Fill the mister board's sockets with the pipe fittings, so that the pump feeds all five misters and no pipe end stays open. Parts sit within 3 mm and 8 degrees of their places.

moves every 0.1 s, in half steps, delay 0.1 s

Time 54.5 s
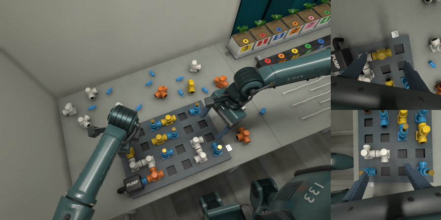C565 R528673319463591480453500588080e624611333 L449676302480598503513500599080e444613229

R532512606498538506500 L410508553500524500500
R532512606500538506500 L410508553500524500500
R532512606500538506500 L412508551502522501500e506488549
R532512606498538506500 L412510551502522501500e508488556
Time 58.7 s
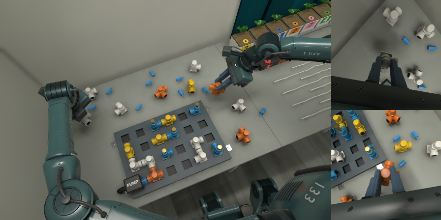C565 R533670347449586492483499599020e632614334 L414674324484598513563500578020e446611245

R450488390498466499500 L569490475500526500500
R450490392498466499500 L568492477500524500500
R450490390500466500500e440492493 L569494475500524500500
R450492390500468500500e437494490 L567498474500524500500
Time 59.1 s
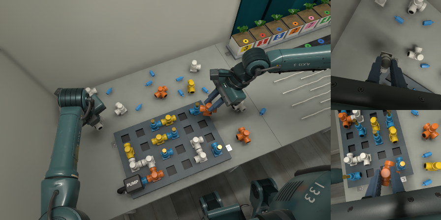C565 R523668325453586479459500591020e621613333 L428672319486598516576500565020e445612235

R450494390500468500500e431500486 L567502474499524498500
R450502392499466502500e430504482 L566510476499524498500
R453514395499466502500e427514479 L562520477500524500500e500504475
R456536401498466499500e426530474 L551532480500522500500
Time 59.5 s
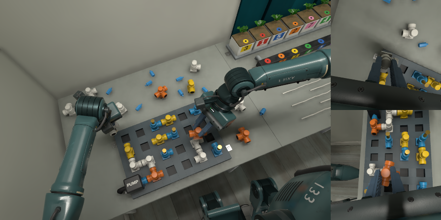C565 R512668302459586468438499579020e607614329 L443673313489598518586500551020e444614228

R462552418498470499500 L537540487500518500500
R476566448500478500500 L519544492
R490558477499488502500 L506532500500504500500
R499534496 L500516500
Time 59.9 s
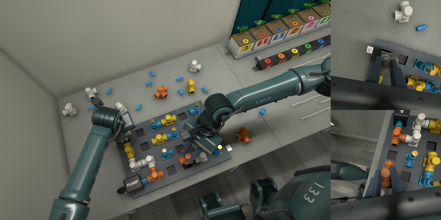C565 R506678287466586461425500566020e596622325 L449681311491598519591500542020e444614227

R502512501500500500500 L500506500
hold
hold
R500504500 L498502501
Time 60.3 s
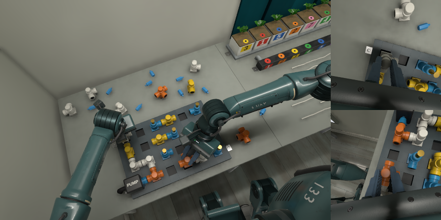C565 R506681287466585460424500565020e596623325 L449682311491598520591500541020e444615227

R500512500 L498506501499502498500
R500518500 L498512501
R502522501 L500516500
R502524501 L500518500
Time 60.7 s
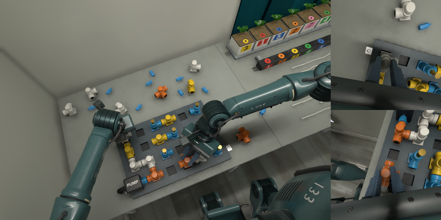C565 R506684287466585460424500565020e596624325 L448684311492598519591499540020e444615228

R500524500502500501500 L500518500
R499516502 L498520499
R499506502 L500522500
hold
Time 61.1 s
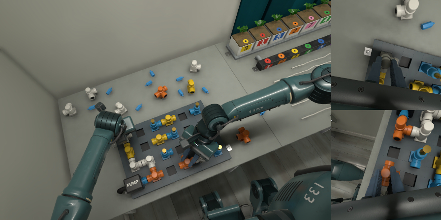C565 R506688286466586461424500565020e596626324 L448688311492598519591499540020e444615229

hold
L501504498
hold
R499500502501500498540 L501504498500500500540
R499498502501500498540 L501502498500500500540
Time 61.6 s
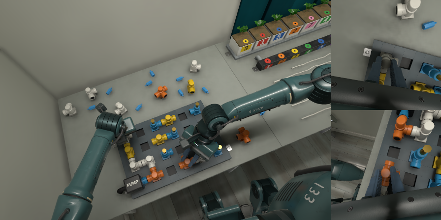C565 R506688287467586461424501565024e596626324 L448689311492598519591499540027e444615229

R499496502500500500540 L500500500500500500540
R501490498500500500540 L500490500500500500540
R501484498500500500540 L499482502500500500540
R505464505502502501533 L497468503
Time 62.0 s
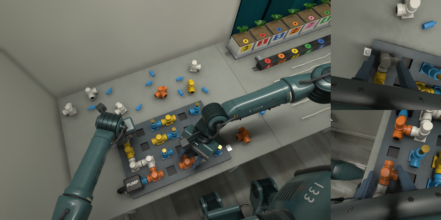C565 R506686287467586461424501565056e596625324 L448687311492598519591499540058e444615228

R514448516502506499500 L491458512
R538446543505516495500 L470458536507500504500
R561460568508528492500 L451466560513500505500
R573478583509536490500 L439480573516502508500
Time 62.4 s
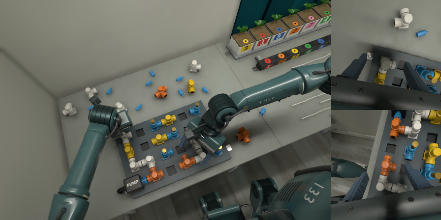C565 R513676295465588468432500573080e604616329 L443679318490597524591499540080e444614231

R577492586507536487500 L436490578518502509500
R579502587507536487500 L434496578520502509500e505496543
R580506589507536487500 L434500578520502509500e508494550
R580510587507536487500 L436502578520502509500
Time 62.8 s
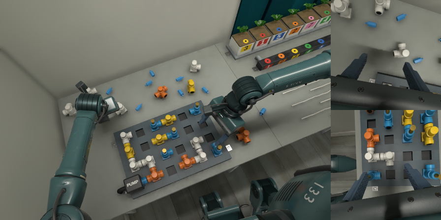C565 R530676313466592482454500589080e621609333 L429678334485592536592500539080e446613241

R579512587506536485500 L436502578521502508500
R579514585504536485500e556478500 L435504576521502508500
R579512585504536486500 L435504576520502509500
R579512585504536486500 L437504576520502509500
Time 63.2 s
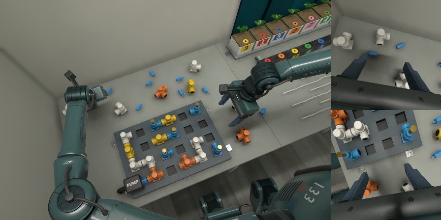C565 R546678331472596494478500598080e633605333 L415678350480585549593500538080e449616253

R578514582502534486500 L442506572519502507500
R562518564501526490500 L455512554513502505500
R542518544502514494500 L470516534
R521512522 L485510517
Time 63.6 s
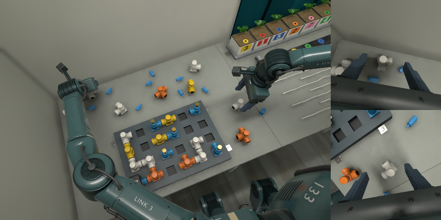C565 R559682345479598499497500600080e641605333 L405680362478579557593500536080e455622267

R506504508501500498500 L495504505502500501500
hold
R499500498
hold
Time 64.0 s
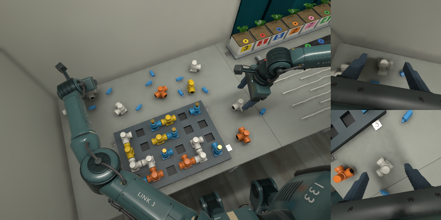C565 R560682345479598499497500600080e642605333 L405680362478579558593500536080e456623268

hold
R500520500500500500460 L499522502500500500460
R501540498500500500460 L498542501500500500460
R502544499500500500460 L499546502500500500460
R500528500500500500460 L499530502500500500460
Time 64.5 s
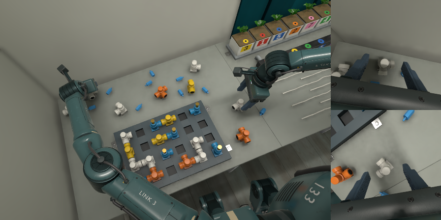C565 R560687345480598499497500600064e641608333 L404686363478579557593500536064e457627270

R500514500500500500460 L500514500500500500460
R501504498500500500467 L500504500500500500468
hold
R500500500
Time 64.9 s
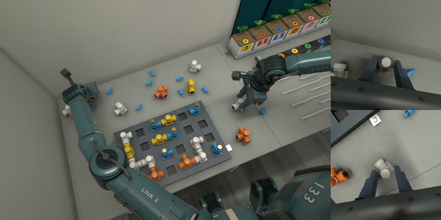C565 R561690345480598499497500600028e641609333 L404689363478579558593500536028e458628271

hold
hold
hold
L500500500500500500497
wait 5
R500494500 L502472499500502500500
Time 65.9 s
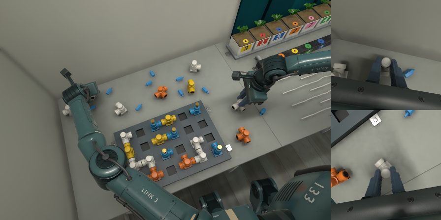C565 R561690345479598499497500600020e641609333 L405689363478579558593500536020e458628271

R501488498 L509442496500506500500
R499476498 L527424482500518500500
R498470499 L549428470500530500500
R494462498500502500500e501474496 L566440460500538500500
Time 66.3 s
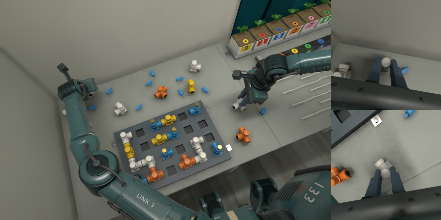C565 R560687345479598499497500600020e641607333 L409677360483579559596500528020e451620260

R491460496500504500500 L576452456500540500500
R486460492500504500500 L581462453500540500500
R478464488500504500500 L584470450500540500500
R471470484500504500500 L586476448500540500500
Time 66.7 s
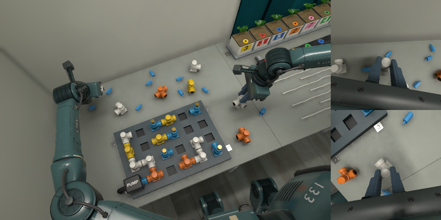C565 R558679344479598500500500600020e639602332 L424668351499579562600500501020e446617244

R467476483500504500500 L586480446500540500500
R463484482500504500500 L586482446500540500500
R461490482500506500500 L589484445501540498500
R458496479500506500500 L589486445501540498500
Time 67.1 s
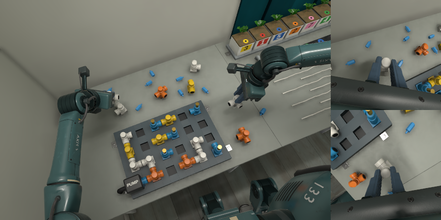C565 R550674340480598501503500600020e633600332 L445663338518579559595501470020e444617232

R458500479499504502500 L587486444498540499500
R460504479499504502500 L587486444498540499500
R461506482500506500500 L587484444501540498500
R460508479 L587486444501540498500
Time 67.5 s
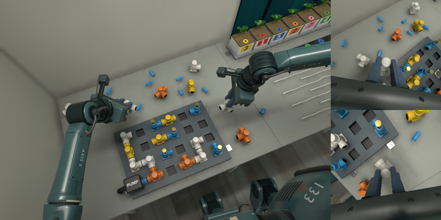C565 R543675336479598501506500600020e625601332 L460660328532579553585501448020e444617223

R460508479500504500500 L586488442500540500500
R460508479499504502500 L588492442498540499500
R461508482499506502500 L588496442498540499500
R462510480500506500500e455500490 L583506443500540500500
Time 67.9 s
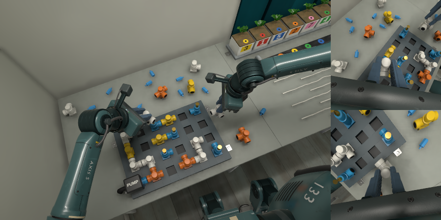C565 R533676331479598502510500599020e617602331 L481658315547579540565501424020e445617219

R462512480e456498488 L581518443501540498500
R463510482502504501500e459504489 L576534446499540498500
R465512485e465508491 L570550452498540499500
R474514487500502500500 L553570462500538500500
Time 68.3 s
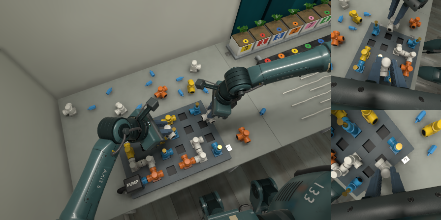C565 R526678328479598503513499599020e608602328 L495663305556579527544500410020e445618218

R484516492 L537584470500536500500
R493516496500502500500 L521578485500526500500e496506530
R498512499 L508560494500514500500e495504526
R500508500 L501534498500506500500e498500514
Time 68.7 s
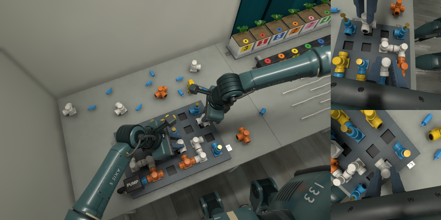C565 R523682326480598503514500599020e605604328 L502678299560578515523500403020e444619223

hold
hold
hold
R501504498 L498502501498498499500
